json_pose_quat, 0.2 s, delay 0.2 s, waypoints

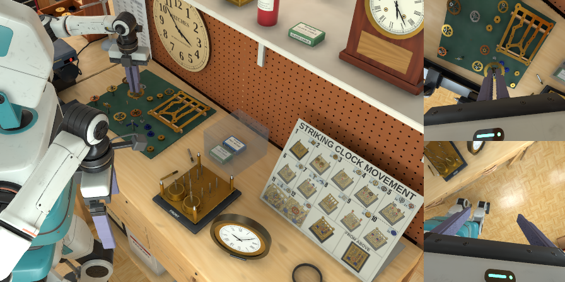R 301 -265 412, 0 0 -100, 0 -100 0, 128. L 307 463 183, 0 1 -100, 97 -26 0, 8. Base. Camera 465 -866 1199, 6 71 -70, 100 -10 -1
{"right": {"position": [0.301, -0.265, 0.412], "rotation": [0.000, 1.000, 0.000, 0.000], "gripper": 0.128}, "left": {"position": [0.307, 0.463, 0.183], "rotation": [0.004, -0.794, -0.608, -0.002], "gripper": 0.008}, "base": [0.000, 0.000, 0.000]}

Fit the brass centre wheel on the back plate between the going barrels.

{"right": {"position": [0.301, -0.265, 0.411], "rotation": [-0.001, 1.000, 0.000, 0.000]}, "left": {"position": [0.357, 0.358, 0.183], "rotation": [0.001, -0.798, -0.603, -0.002], "gripper": 0.000}}
